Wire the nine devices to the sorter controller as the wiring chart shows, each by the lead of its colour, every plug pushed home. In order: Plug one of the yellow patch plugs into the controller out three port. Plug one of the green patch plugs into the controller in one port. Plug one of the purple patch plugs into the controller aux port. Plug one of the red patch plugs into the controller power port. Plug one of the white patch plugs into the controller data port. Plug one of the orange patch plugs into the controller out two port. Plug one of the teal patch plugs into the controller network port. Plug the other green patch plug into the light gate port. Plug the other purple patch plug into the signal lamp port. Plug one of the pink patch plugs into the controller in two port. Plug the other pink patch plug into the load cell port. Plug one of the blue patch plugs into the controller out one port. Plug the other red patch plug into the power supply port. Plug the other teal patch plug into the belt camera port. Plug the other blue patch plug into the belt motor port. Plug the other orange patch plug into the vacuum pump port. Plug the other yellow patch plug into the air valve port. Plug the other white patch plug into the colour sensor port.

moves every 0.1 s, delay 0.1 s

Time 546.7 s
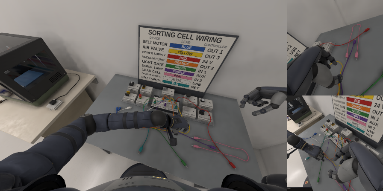C551 R603584302436565460466522591016t515525624i515568625m506544574r490540566l479539560e636531224 L552643299522597489407518468017t516476624i515431626m507457574r490460566l478461560e439606297 E500550

L499515472476489497500
L499518470476489497500
L499523469479490498500
L500527468483492498500
L502528472489495498500
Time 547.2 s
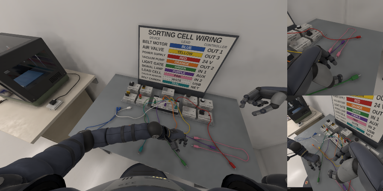C551 R603584302436565460466522591016t515525624i515568625m506544574r490540566l479539560e636531224 L552653282532583454416503446017t516475624i515431626m507457574r490460566l478461560e436618284 E500550

L503527479
L503519488
L502508496500500500500
L500502499
hold
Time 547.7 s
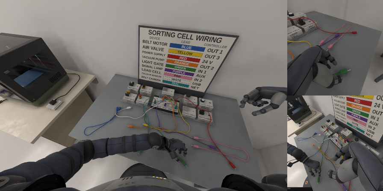C551 R603584302436565460466522591016t515525624i515568625m506544574r490540566l479539560e635531224 L553662274535579450418500443017t516476624i515431626m507457574r490460566l478461560e436624275 E500550

hold
L503507495
L506515491
L506516490
L504514493
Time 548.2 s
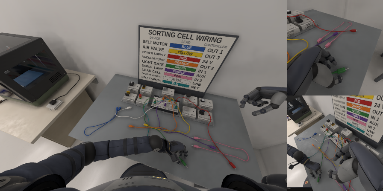C551 R603584302436565460466522591016t515525624i515568625m506544574r490540566l479539560e636531224 L554667271535579449418500443017t516476624i515431626m507457574r490460566l478461560e437625273 E500550

L503509495
L502505497
hold
Lt499499500
Lt499497500i500504500
Lt499496500i500505500
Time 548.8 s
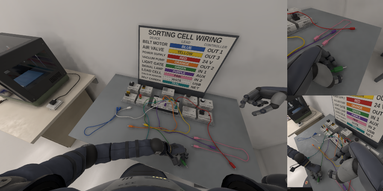C551 R603584302436565460466522591016t515525624i515568625m506544574r490540566l479539560e636531224 L556670269535579450418500443016t516475624i515431625m507457574r490460566l478461560e439626270 E500550

Lt499495500i500505500
Lt499496500i500506500
Lt499496500i500506500
Lt499496500i500506500
Lt499495500i500507500
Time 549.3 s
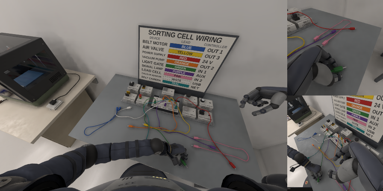C551 R603584302436565460466522591016t515525624i515568625m506544574r490540566l479539560e636531224 L556670269535579450418500443008t516470625i516439626m507457574r490460566l478461560e439626270 E500550

Lt499495500i501507500
Lt499495500i501507500
Lt500496499i501506498
Lt500490497i502511496m500500498r500500498l501500498
L499502500t501485494i503516493m500500497r500500497
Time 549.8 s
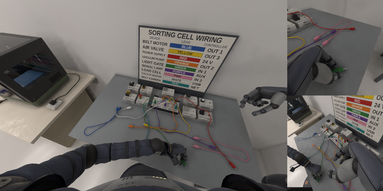C551 R603584302436565460466522591016t515525624i515568625m506544574r490540566l479539560e636531224 L556670269535579450418500443002t516467625i516443627m507457574r490460566l478461560e439626270 E500550

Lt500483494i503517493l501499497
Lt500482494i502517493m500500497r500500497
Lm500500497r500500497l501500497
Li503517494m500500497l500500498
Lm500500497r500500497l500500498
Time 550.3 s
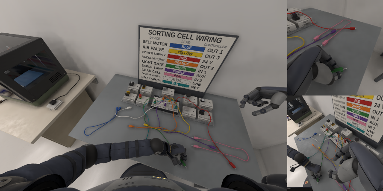C551 R603584302436565460466522591016t515525624i515568625m506544574r490540566l479539560e636531224 L556670269535579449418500443001t516467624i516445626m507457570r490460561l479461556e439626271 E500550

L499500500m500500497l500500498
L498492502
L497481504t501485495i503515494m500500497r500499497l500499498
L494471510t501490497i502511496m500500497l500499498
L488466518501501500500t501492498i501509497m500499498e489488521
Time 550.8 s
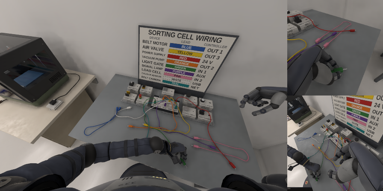C551 R603584302436565460466522591016t515525624i515568625m506544574r490540566l479539560e635531224 L555664270535579450418500443001t515467624i516444626m507457565r490460558l479460553e438626271 E500550

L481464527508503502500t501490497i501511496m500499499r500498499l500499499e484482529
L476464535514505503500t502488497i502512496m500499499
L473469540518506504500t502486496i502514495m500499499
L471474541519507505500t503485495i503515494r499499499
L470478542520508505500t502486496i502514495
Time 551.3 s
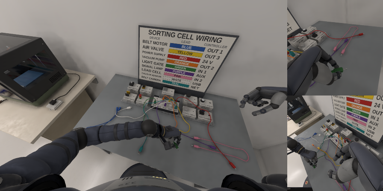C551 R603584302436565460466522591016t515525624i515568625m506544574r490540566l479539560e636531223 L542646289528590467414508450002t515467624i516444626m507455563r490457556l478459551e429616285 E500550

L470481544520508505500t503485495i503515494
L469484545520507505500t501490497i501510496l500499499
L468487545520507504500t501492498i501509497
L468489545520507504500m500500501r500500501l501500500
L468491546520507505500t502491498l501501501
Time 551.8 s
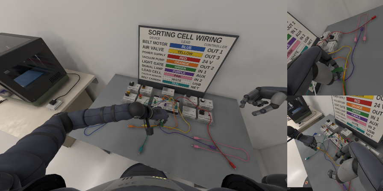C551 R603584302436565460466522591016t515525624i515568625m506544574r490540566l479539560e636531223 L525637315517599501407517468003t515467625i516444626m507455563r490457556l478458551e416600296 E500550

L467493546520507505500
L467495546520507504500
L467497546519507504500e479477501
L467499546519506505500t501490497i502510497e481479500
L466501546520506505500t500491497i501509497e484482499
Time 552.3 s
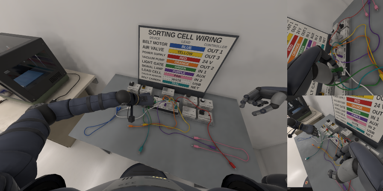C551 R603584302436565460466522591016t515525624i515568625m506544574r490540566l479539560e636531224 L507634343512593536402517488003t517467625i516444626m507455564r490457557l478459552e403587299 E500550

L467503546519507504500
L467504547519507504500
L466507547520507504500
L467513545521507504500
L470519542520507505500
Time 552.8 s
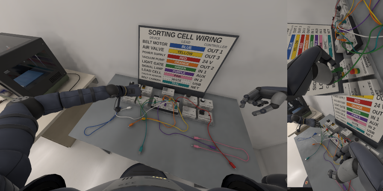C551 R603584302436565460466522591016t515525624i515568625m506544574r490540566l479539560e636531224 L489636370512574566401511506003t516467624i516444626m507455564r490457557l478459552e397577299 E500550

L479527529515505504500
L489533515509503502500i502511497
L497534503504501501500t500489497i502512496
L500526500t500492498i502510497
L500514499
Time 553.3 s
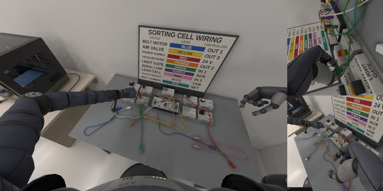C551 R603584302436565460466522591016t515525624i515568625m506544574r490540566l479539560e635531223 L481651381513560579401504514003t516467624i516444626m507455564r490457557l478459552e402576303 E500550

hold
hold
L500500500
hold
hold
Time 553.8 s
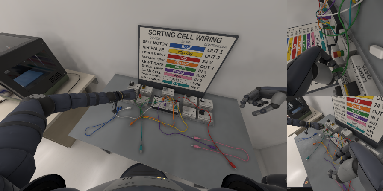C551 R603584302436565460466522591016t515525624i515568625m506544574r490540566l479539560e636531223 L481654381513560579401504514003t516467625i517444626m507455564r490457557l478459552e403579303 E500550

hold
L502502500504501500500
L502505500507501500500
L499506500505500500500t499490497i501511496
L498504500t500491498i501510497
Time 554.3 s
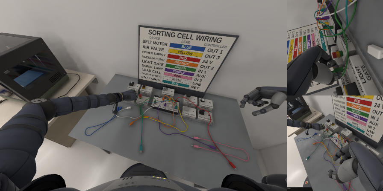C551 R603584302436565460466522591016t515525624i515568625m506544574r490540566l479539560e636531223 L482655381514555582401503514003t516467625i517444626m507455564r490457557l478459552e403583301 E500550

L500504500
L501504500
hold
hold
hold
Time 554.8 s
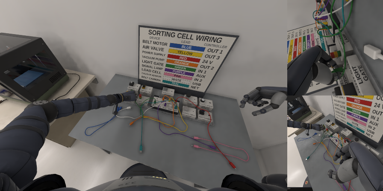C551 R603584302436565460466522591016t515525624i515568625m506544574r490540566l479539560e635531224 L482656381514554583401503514003t515468625i516444626m507455564r490457557l478459552e404585300 E500550

L499501500t501486496i503514495
Lt501482494i503518493
L499504500m500500499
L498507500t502479493i504521491r500500499
L498510500t502481494i504520492l500499499
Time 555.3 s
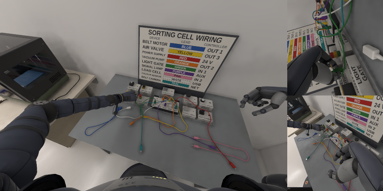C550 R603584302436565460466522591016t515525624i515568625m506544574r490540566l479539560e635531224 L481657381514554583401503514002t515467625i516444626m507455564r490457557l478459552e404585300 E500550

L497510501t502478492i504523490
L496512501t503475490i505526488
L495513501t504472489i506529486
Lt506470487i506532483
Lt507467485i507535481
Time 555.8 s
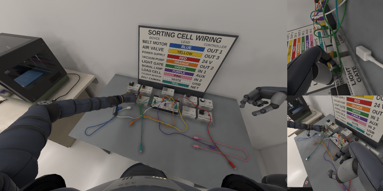C550 R603584303436565460466522591016t515525624i515568625m506544574r490540566l479539560e635531224 L481660382515554583401504515001t512465624i516444626m507455563r490457556l478458551e405586301 E500550

L497503501
L499499501
L500498501
hold
hold
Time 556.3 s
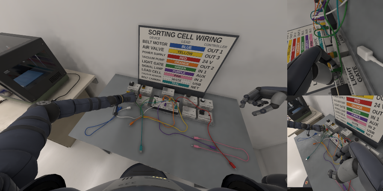C551 R603584302436565460466522591016t515525624i515568625m506544574r490540566l479539560e636531223 L481660381514555583401503515001t513466624i516444626m507455563r490457556l478458551e405586300 E500550

hold
Lt505470487i506532484r500500501l500501501
L499500500t504483494i503516493m500500503r500501502l501502502
Lt502500499i500497498m500503507r500502507l501501505
Lt502506500i499490499m500501507r500502505l501502505
Lt501507500i498490499m499499505
Lt501507500i498491499m499499504r500500502l500500502
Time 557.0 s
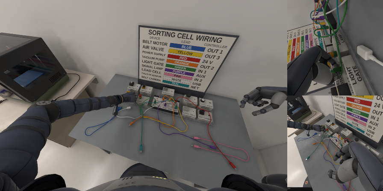C551 R603584302436565460466522591016t515525624i515568625m506544574r490540566l479539560e636531223 L481660381514554583401503514003t514467624i516440625m507457569r490459561l479460555e405586300 E500550

Lt501505500i499497500m500500502r500500502l500500502
Lt501504500i500501500m500500502r500500502
R499502500501494501500 L499498497m500500502r500500502l500500502
R498505501502483503500 L498494491r500500502
R497510501502476504500 L498488483499500500500t500500501r500500502l501500501
